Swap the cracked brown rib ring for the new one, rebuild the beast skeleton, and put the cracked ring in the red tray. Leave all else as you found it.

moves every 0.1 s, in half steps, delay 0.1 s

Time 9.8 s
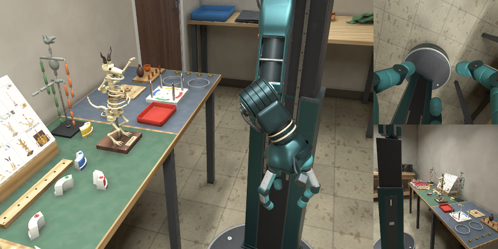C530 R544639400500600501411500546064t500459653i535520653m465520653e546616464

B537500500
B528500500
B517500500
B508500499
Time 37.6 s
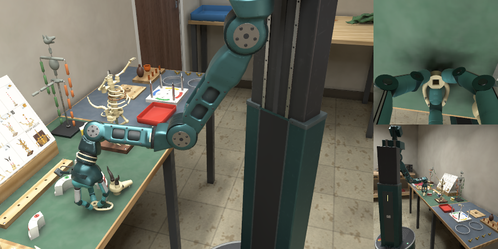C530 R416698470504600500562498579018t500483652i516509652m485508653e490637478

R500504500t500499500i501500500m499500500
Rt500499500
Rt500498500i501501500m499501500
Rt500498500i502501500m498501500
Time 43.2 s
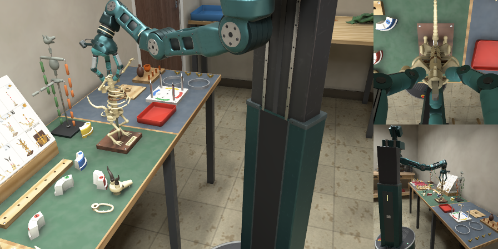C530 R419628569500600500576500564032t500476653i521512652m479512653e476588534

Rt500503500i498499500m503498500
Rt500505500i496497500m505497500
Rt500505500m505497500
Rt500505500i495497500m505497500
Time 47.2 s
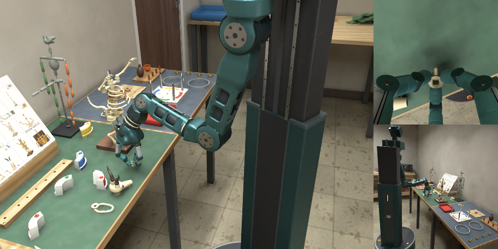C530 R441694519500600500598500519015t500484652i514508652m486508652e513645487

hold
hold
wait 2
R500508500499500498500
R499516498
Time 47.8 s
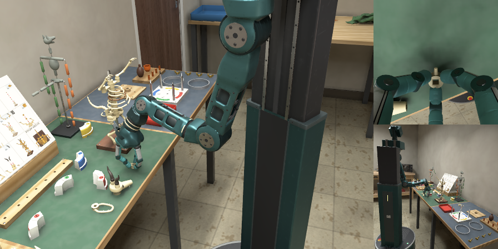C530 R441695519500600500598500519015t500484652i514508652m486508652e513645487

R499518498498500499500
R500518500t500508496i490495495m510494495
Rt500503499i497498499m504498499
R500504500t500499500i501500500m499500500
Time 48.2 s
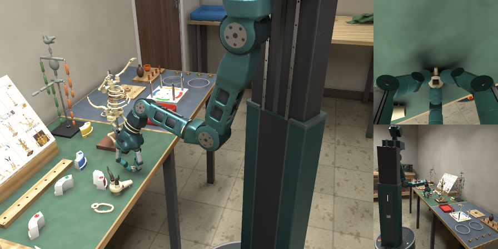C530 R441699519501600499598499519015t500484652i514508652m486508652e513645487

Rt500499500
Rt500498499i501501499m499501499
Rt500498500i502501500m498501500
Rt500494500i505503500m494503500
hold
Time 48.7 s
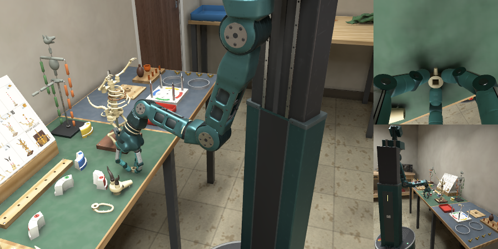C530 R441699519501600499598499519024t500480652i517510652m483510652e513645487

hold
hold
hold
hold
R500478500
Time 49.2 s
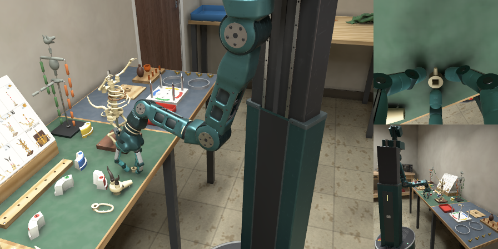C530 R441699519501600499598499519031t500476652i520512652m479512652e513645487

R498454501
R486428502502498499500
R473414499502496499500
R458404499502492499500
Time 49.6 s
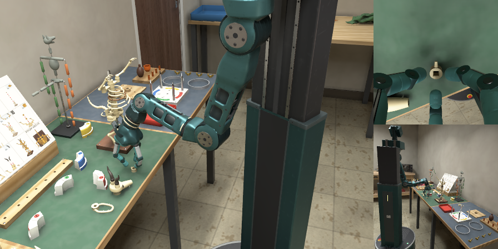C530 R438685519501600500598499521031t500476652i520512652m479512652e509644489

R450400499499488498500
R442398501501488498500
R441400503502488499500
R439402506502486499500
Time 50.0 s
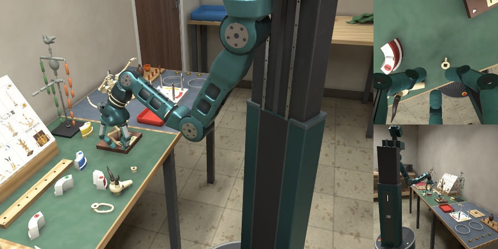C530 R427664520502600501596498529031t500476652i520512652m479512652e494637496

R438402508502486499500
R438402515499486498500
R440402522499486498500
R445402535500484500500
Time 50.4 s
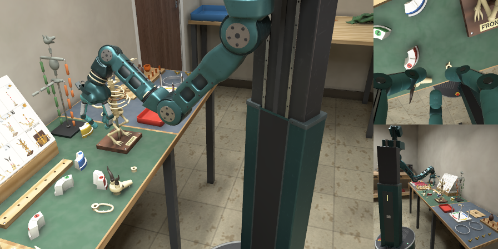C530 R415646522503600502593497537031t500476652i520512652m479512652e477622503

R452406544500484500500
R464410559498486501500
R474414573498486501500
R490424587498486501500
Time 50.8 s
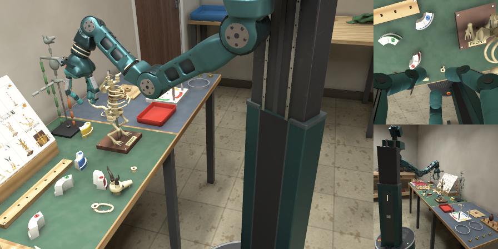C530 R406627532503600501588497547031t500476652i520512652m479512652e467602514

R505436594498486501500
R525454599497484503500
R542468601499484502500
R552484594499484504500
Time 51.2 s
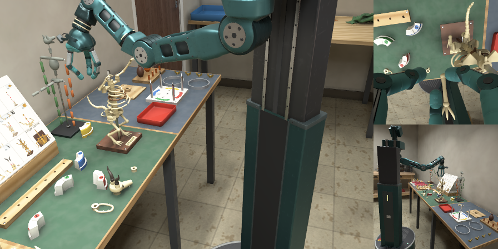C530 R408615552502600500582498557031t500476652i520512652m479512652e469585527

R553492583501486504500
R543498561501490502500
R529498538500494500500
R512500515
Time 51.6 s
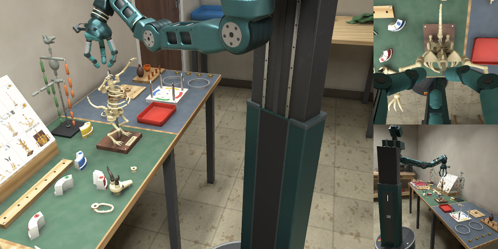C530 R419613569500600500576500564031t500476652i520512652m479512652e475580535

hold
hold
R499510498
R499524498
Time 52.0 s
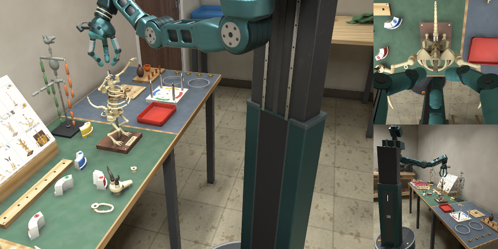C530 R419613569500600500576500564031t500476652i520512652m479512652e475580536

R499542498
R499554498
R500558500
R500556500
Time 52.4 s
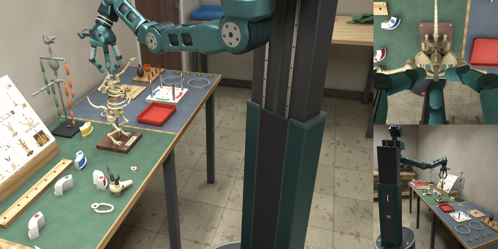C530 R419623569500600500576500564031t500476652i520512652m479512652e476586535

R500546500
R500532500501500502500
R500514500
hold
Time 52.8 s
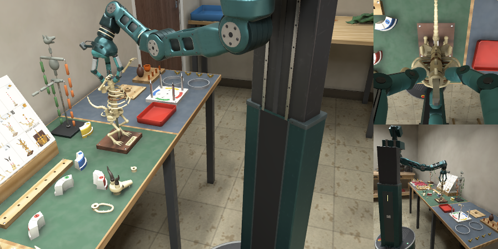C530 R419631569500600500576500564031t500476652i520512652m479512652e477590534

R500500500
Rt500502500i499499500m502499500
Rt500504500i497498500m504498500
Rm504498500
Rt500504500i497498500m504498500
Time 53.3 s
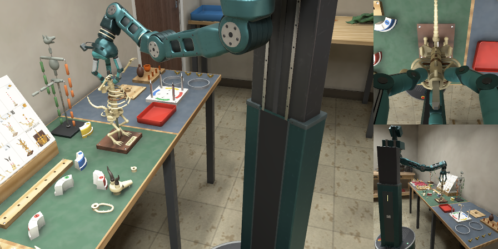C530 R419631569500600500576500564024t500480652i518510652m482510652e477590534

Rt500504500i497498500m504498500
Rt500504500i497498500m504498500
Rt500504501i497498501m505497500
Rt500499500i496498500m500500499
Rt500501499i498499499m504498498
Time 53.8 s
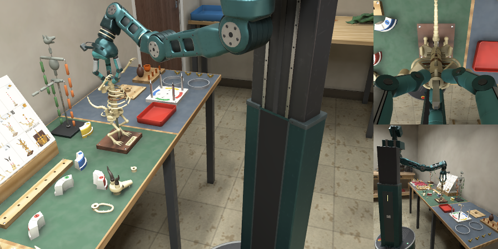C530 R419631569500600500576500564018t500483653i515509653m485509653e477590534

Rt500506497i493496496m509495495
Rt500508497i491495495m511493495
hold
Rt500507497
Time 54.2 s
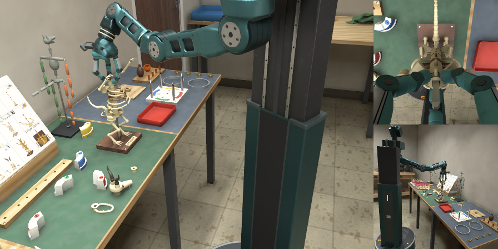C530 R419631569500600500576500564016t500484652i514508652m485508652e477590534

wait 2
R500488500
R500474500
R500458500
R500446500
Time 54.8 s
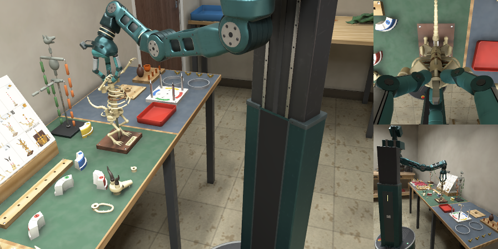C530 R419628569500600500576500564016t500484652i514508652m486508653e476588534

R500440500
R504440499500502500500
R518452497501512502500
R538470494499524502500
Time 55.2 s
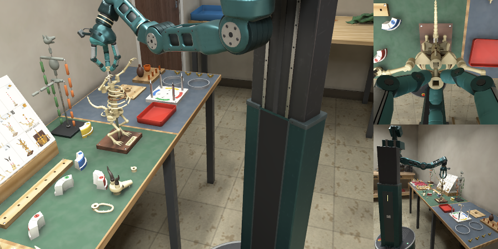C530 R420615569499600500579501562016t500484652i514508652m486508653e476584535

R553506488497532505500
R557536482499536502500t500508496i490494494m512492493
R557566472500536500500t500509495i488493493m513492492
R550582464499534498500t500510495m514491492
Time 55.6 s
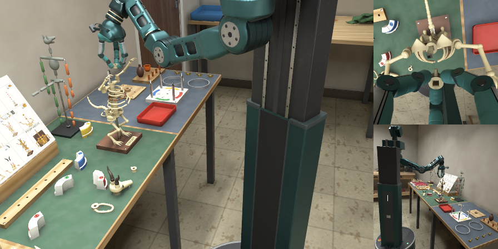C530 R432620565496600500591503541015t500485652i514508652m486508652e484603532

R548594462501530498500t500506497i492495496m509494495
R546596465501528498500m509494495
R546598469501526498500m509494495
R545600473502526499500m509494495
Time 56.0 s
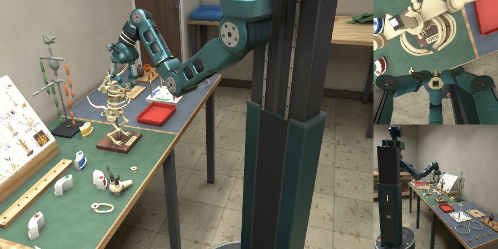C530 R440638559498600501597502523016t500484652i514508652m486508652e494624521

R544602478500526500500
R543602484500526500500
R541602489500524500500
R537604492498524501500
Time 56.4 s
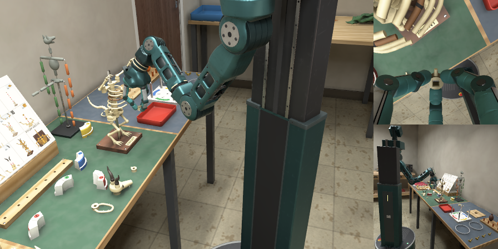C530 R450662554498600502600502502016t500484652i514508652m486508652e505637508

R534606495498522499500
R530608496498520499500m509493495
R522602496499516498500t500507497i491495495m510493495
R514592496499512498500t500508496i490494494m511492494
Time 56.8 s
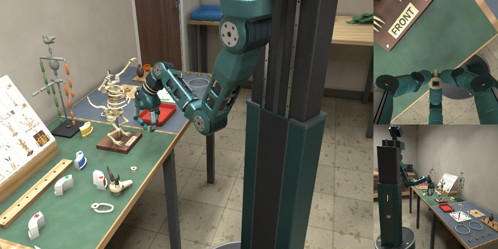C530 R457684553499600500599501487016t500484652i514508652m486508652e513643500

R506568498499508498500t500509496i489493494m512491493
R502542499t500510495i488493493m513491492
R500518500t500510496m513491493
Rt500506497i492495496m509493495
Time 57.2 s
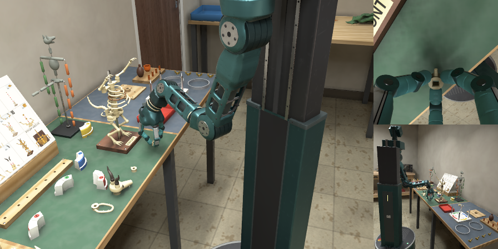C530 R458694553500600500599500484015t500485652i514508652m486508652e515643498

R500500500m509493495
Ri492495496m509493495
Ri492495496m509493496
R500508500498502501500m509493496
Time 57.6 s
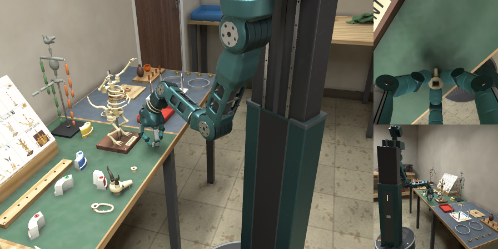C530 R458695553500600500599500484016t500484652i514508652m486508652e515643498

R500516500m509493495
R500520500498500501500m509493495
R502518499t500505498i494496497m507494496
R501510502t500502499i498499499m502498499
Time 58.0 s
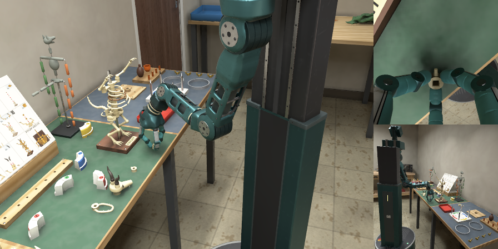C530 R458698553500600499599500483016t500484652i514508652m486508653e515643498

R500504500t500499500i501500500m499500500
R500500500t500499500m499501500
Rt500498500i501501500m498501500
Rt500498500i502501500m498501500
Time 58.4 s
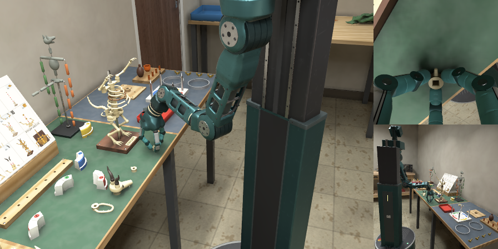C530 R458699553500600499599500484020t500482652i515509652m484509653e515643498

Rt500494500i505503500m494503500
hold
hold
Rm499501499
